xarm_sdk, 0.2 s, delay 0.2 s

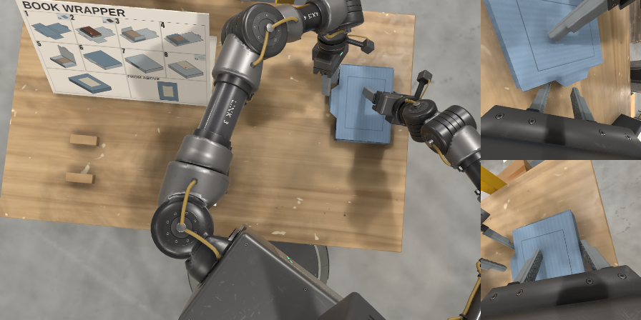R 604 84 39, 27 43 -86, 52 -82 -25, 75. L 544 204 39, -39 -42 -82, -89 -5 45, 40. Base. Camera 169 208 1270, 6 5 -100, 60 -80 0
right.set_servo_cartesian([604.0, 84.0, 39.3, -163.9, -26.8, 25.1])
right.set_gripper_position(577)
left.set_servo_cartesian([543.7, 204.4, 39.0, 150.9, -20.9, -75.6])
left.set_gripper_position(308)
base.move(0.0, 0.0, 0.0)

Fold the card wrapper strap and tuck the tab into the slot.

right.set_servo_cartesian([602.9, 85.8, 38.1, -163.9, -26.7, 25.1])
right.set_gripper_position(573)
left.set_servo_cartesian([542.0, 198.7, 34.9, 161.1, -18.2, -74.1])
left.set_gripper_position(312)
